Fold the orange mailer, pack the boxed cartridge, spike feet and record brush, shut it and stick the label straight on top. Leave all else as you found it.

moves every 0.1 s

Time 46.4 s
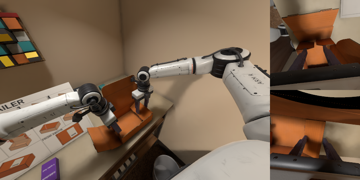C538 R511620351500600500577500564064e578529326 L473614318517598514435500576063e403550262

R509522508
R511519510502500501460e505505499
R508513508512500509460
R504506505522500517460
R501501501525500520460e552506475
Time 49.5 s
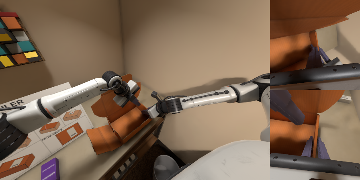C538 R515626353458577549576500565011e610542308 L507603349541585533566448554000e427548273

L524524520
R501502500500501500497 L512524511
R502503500 L502520503
R501504499500501500500 L498518499
L498517499
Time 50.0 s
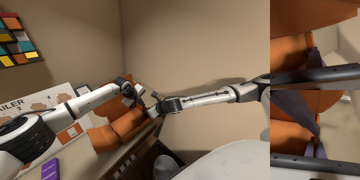C538 R515626353459577549577500564009e610542308 L514613355542584534565446553000e437553275

R501504499500501500503 L498518498
R501503499500500500505
hold
hold
hold
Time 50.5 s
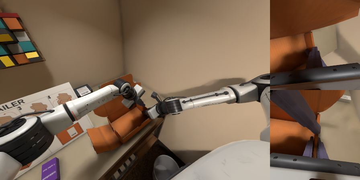C538 R515627353459577550577500564014e610543309 L514613355543583536565444552000e436554275

hold
hold
hold
hold
R501502502 L497516498
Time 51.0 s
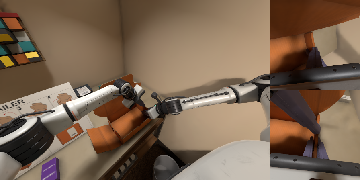C538 R515627353459576550577500564014e610543308 L514613355543583536565444552000e436554275

hold
hold
hold
L495495496
R500501501500501500486 L490476491496500504540
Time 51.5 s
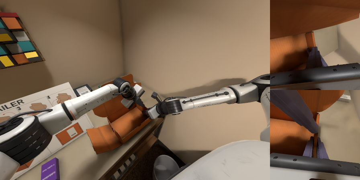C538 R516627353459577550577500564014e610543308 L513612354541584534565446553000e435553275

L479469481493500508540
R500499499500500500500 L466478467488500514540
L459487461486500516540
L457491460486500516540
L456493460488500514525
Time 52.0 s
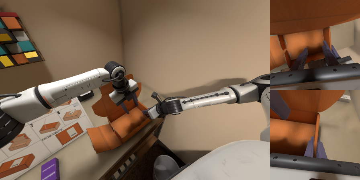C538 R516627353459577550577500563009e610543308 L493601335518597516575476561064e427539274

L456495461490500512500
L456498462492500509500
L457501463493500507500
L456503464494500506500
L456503464495500505500
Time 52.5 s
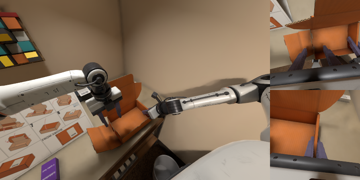C538 R516627353459576550577500563009e610543308 L470600316504600504577494563064e410535267

L456503464496500504500
L457502464496500504500
L457502464
L457502465
L458504465
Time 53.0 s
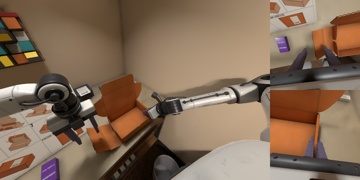C538 R516627353459576550577500563009e610543308 L446601297501600501578499563064e390535251

L462510468
L475527479
L489540491
L498529497
L500510499
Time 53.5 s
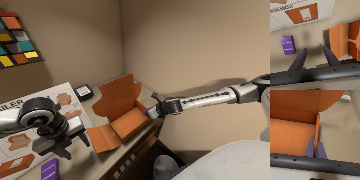C538 R516627353459576550577500563009e610543308 L438614289500600500578499563064e381542239

hold
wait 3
R500500500 L499499501
R500499499
hold
hold
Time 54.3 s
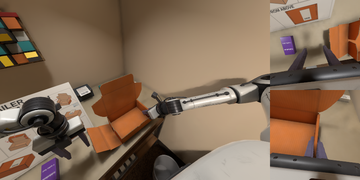C538 R516627352459577550578500563009e610543308 L437614289500600500578500563064e381542239

hold
L509495508
L518489516
L525481522e519488529
L529476525500500500500
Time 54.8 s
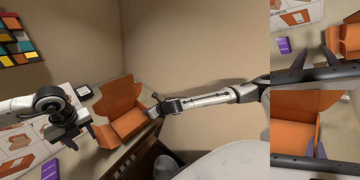C538 R516627353460576550578500563009e610543308 L444609295500600500578500563063e386539247

L533479527
L535485528
L534491528
L533496526
L531502526
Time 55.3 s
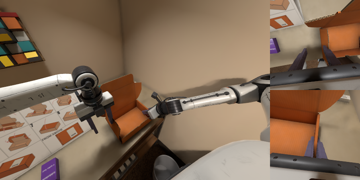C538 R516627352459577550577500563009e610543308 L464601311500600499577501563064e404535263

L529508525
L523514519
L516517512
L510520509
L508522507
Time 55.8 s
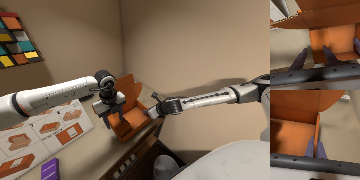C538 R516627353460577550578500563009e610542308 L473610319500600500577500563064e416539270

L506523505
R499500499 L503524502
L499524499
L495524496
L491522493
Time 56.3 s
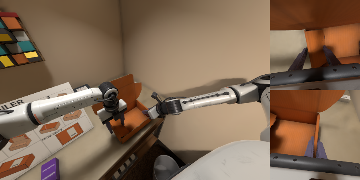C538 R516627352459577550577500563009e610543308 L473623319500600500577500563064e417546270

L489519491502500502460
L491513494514500513460
L497506497528500524460
L500500498534500529500
L501496499532500527460
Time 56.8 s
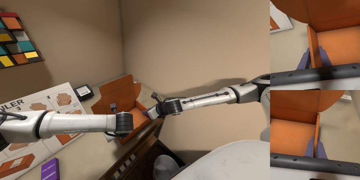C538 R515627352458577549577500564009e609543308 L472627317468586540578500563028e422543273

L498497499520499517468
hold
hold
hold
hold
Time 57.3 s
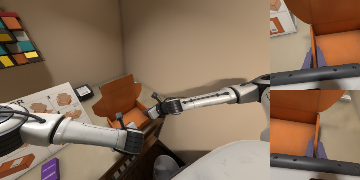C538 R516627352459577550577500564009e610543308 L471626317460576550577499564014e431543275

hold
hold
hold
R488500492 L491501493
R478500485500500500500 L481501485
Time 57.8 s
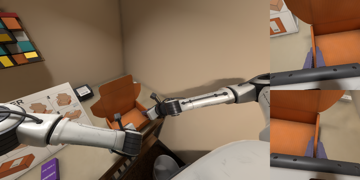C538 R513627350459577550577500564009e608543309 L468626314459576550577500564009e429542275

R472499483 L476501482
R473500483499499501500 L476501482500499500500
R473500483499499501500 L477501482
R473500483 L476501483
R473500483500499500500e474505516 L476501483
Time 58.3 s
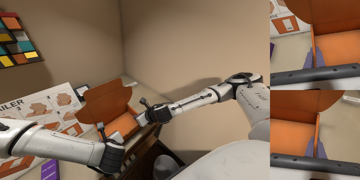C538 R499627341459577549576500565009e597547317 L454626305458576549576500565009e417540271

R473500483e471503516 L476501482499500500500
R474500483 L477501483500499500500
R474500483 L477501483
R473500483499499501500 L476501483
R473500483 L476501483e477500485
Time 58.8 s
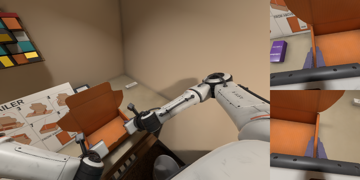C538 R486627333458577549575500566009e581551324 L442626296458576549575500566009e405537265

R473500482 L476501483499500500500e478498484
R473500482500499500500 L476501483
R473500483e466506505 L477501483500499500500
R475500484e469503504 L479501484
R484500490e481503502 L487501491
